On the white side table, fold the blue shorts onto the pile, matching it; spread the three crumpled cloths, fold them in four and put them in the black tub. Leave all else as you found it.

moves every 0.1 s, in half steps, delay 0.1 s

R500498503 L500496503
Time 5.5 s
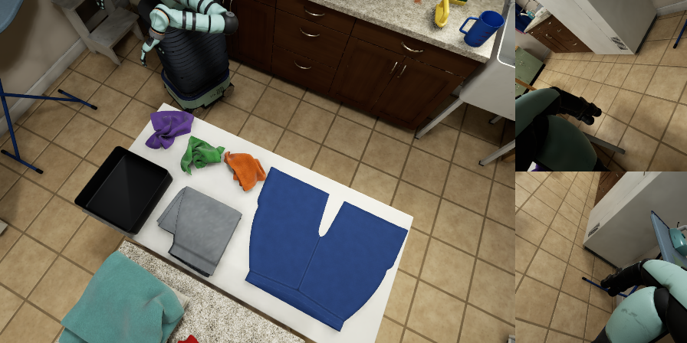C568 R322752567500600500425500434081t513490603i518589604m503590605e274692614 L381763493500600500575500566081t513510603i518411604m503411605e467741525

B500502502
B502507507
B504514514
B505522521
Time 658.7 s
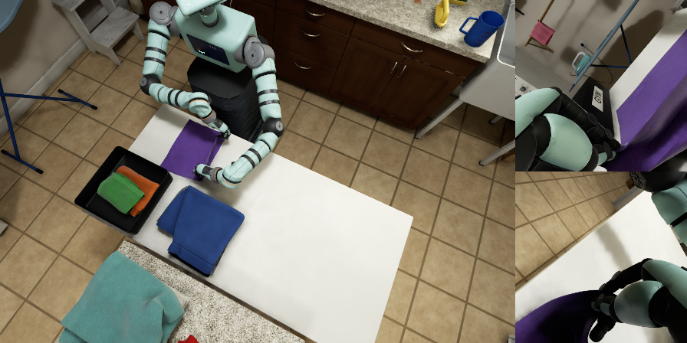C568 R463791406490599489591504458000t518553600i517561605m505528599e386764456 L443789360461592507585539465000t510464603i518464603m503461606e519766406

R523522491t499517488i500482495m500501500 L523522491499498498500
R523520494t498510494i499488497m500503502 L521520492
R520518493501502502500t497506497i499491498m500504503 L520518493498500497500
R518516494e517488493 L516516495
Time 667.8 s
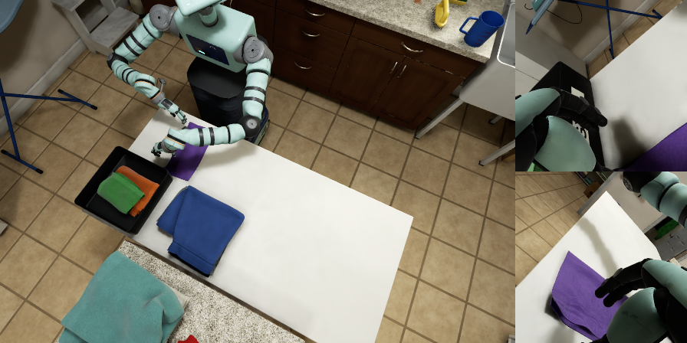C568 R411786428514598489578482440054t513506604i518573606m503572605e337770494 L405785383501600496599498489054t513494605i518427606m504427606e496754401

R480492497502532499500 L515494524503472508500
R482492496500534497500 L518496524503472508500
R481494494500534497500 L520496525501472509500e537500500
R481494494502534499500 L522496526500472507500
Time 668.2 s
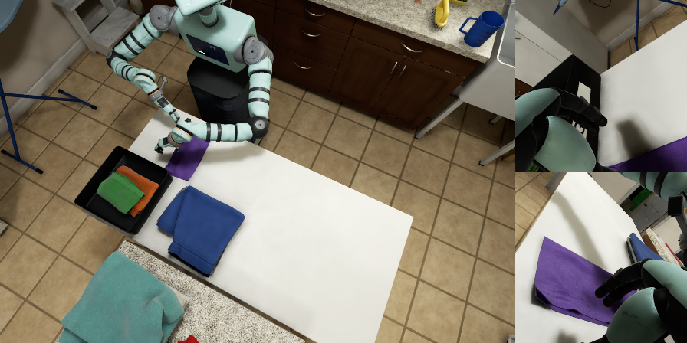C568 R407785427513598487560481422054t513506604i518573606m503572605e335770497 L408785388495600497599505511054t513494605i518427606m504427606e505755401

R481494491500534500500 L522496526502470506500
R482494488500534500500 L523496525503470508500
R482496486502534499500 L523496525503472508500
R483496483500534497500 L525496524502472506500
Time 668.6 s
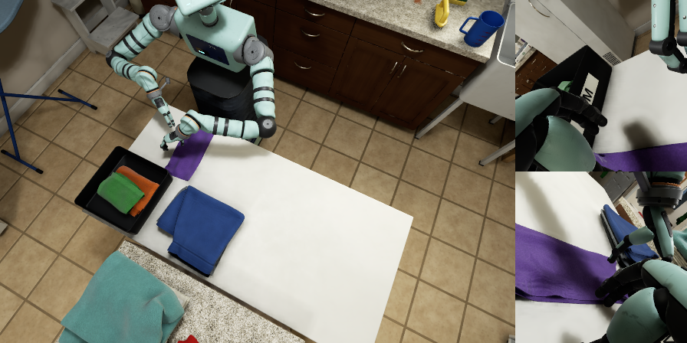C568 R402785424511598485538482409054t513506604i518573606m503572605e335770496 L413784393491600497594510532054t513494605i518427606m504427606e512756401

R483496483500532497500 L524496522502472506500
R484496485500530500500 L524496522502472506500
R487496482500530500500 L524498522500474507500
R488496479502528499500 L524498522500476507500
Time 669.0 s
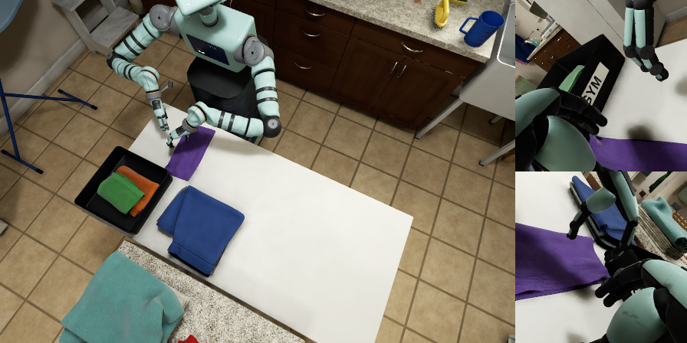C568 R399784419508598483515482403054t513506604i518573606m503572605e337770493 L418784398486599495585514551054t513494605i518427606m504427606e517757403

R487496482502526499500 L522498521502478506500
R490496483500524500500 L521498519502480503500
R490496483500522500500 L520498518502482503500
R492496486500518500500 L516496515500484503500
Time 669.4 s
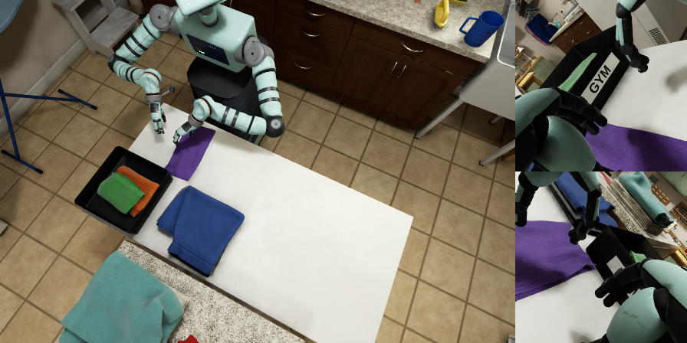C568 R396784415506598483496483402054t513506604i518573606m503572605e339770489 L423784401483598494575517564054t513494605i518427606m504427606e520759404

R497498492500510500500 L510496510
L504498505500498500500
hold
hold
B499500500
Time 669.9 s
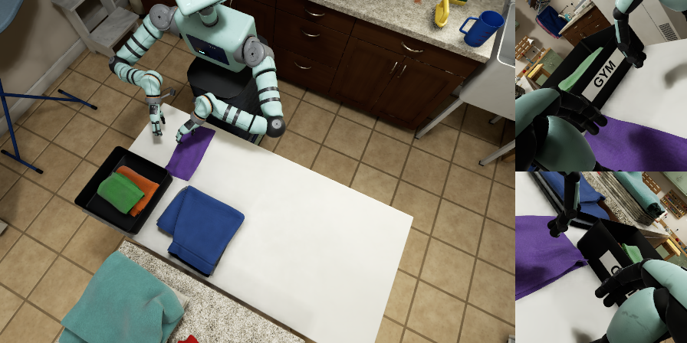C568 R395784413505598483492483402054t513506604i518573606m503572605e340770488 L424784402483598493572518567054t513494605i518427606m504427606e520759404

B492505500
B480512500
R507492507498500501500 B468520501
B459525501
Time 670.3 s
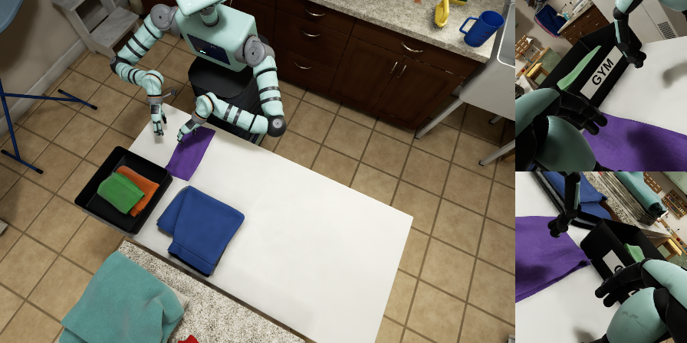C568 R399785417506598483492483402054t513506604i518573606m503572605e348770493 L428785405483598493572517567054t513494605i518427606m504427606e528759409

B455527501
B457526501
B465521501
B477514500
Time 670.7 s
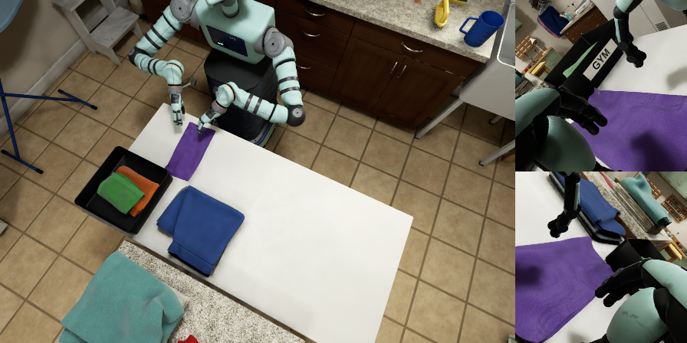C568 R422784431505598482492482402054t513506604i518573606m503572605e366770505 L451784419482598493572518567054t513494605i518427606m504427606e546759421

B490506500
hold
hold
hold
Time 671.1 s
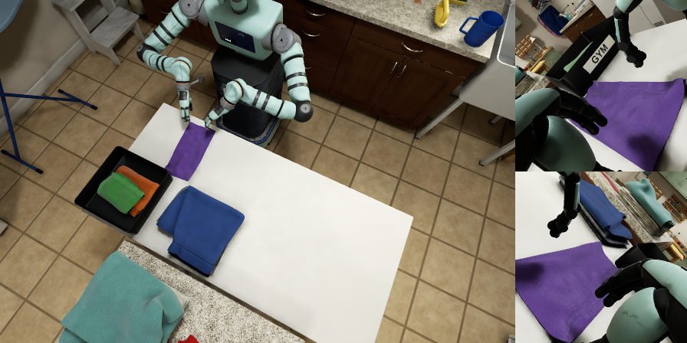C568 R423785431505598483492483402054t513506604i518573606m503572605e368770506 L452785420483598493572517567054t513494605i518427606m504427606e548759422

hold
hold
hold
L498498501
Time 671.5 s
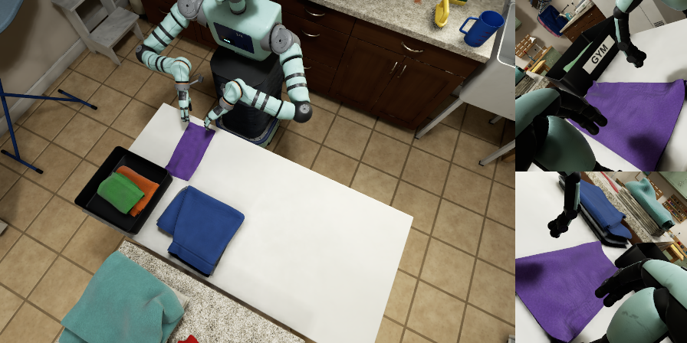C568 R424784432505598482492483402054t513506604i518573606m503572605e368770506 L452784421483598493572518567054t513494605i518427606m504427606e548759422

hold
hold
R503504500503500500500 L498504501503500498500
R504514499507502500500 L496514501505498494500
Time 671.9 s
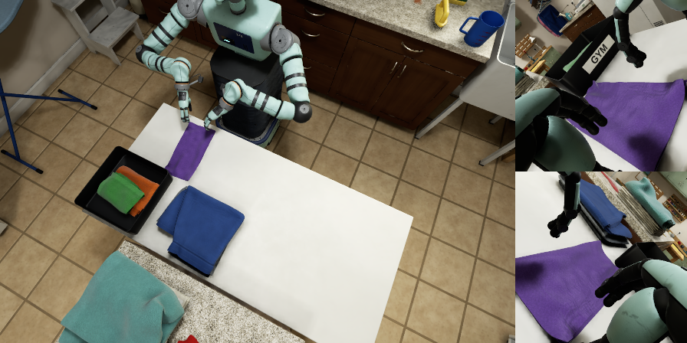C568 R423785431505598483492483402054t513506604i518573606m503572605e368770506 L452785420483598493572517567054t513494605i518427606m504427606e548759422

R503522498510502497500 L494522499507498493500
R502526496513502498500 L494526499509498491500
R500528497513502498500 L494530499509498491500
R502530499512504499500 L496530501509498491500
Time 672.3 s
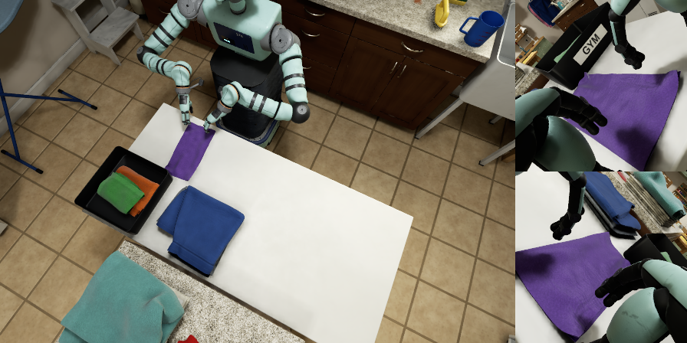C568 R424790431506599491491492401054t513506604i518573606m503572605e370771504 L451790420489599499572508569054t513494605i518427606m504427606e545761422

R502532499512502499500 L498530501509498491500
R501530502510500500500 L500530500507498493500
R501528502507500500500 L500528500505500494500
R501522502504500499500 L501522502
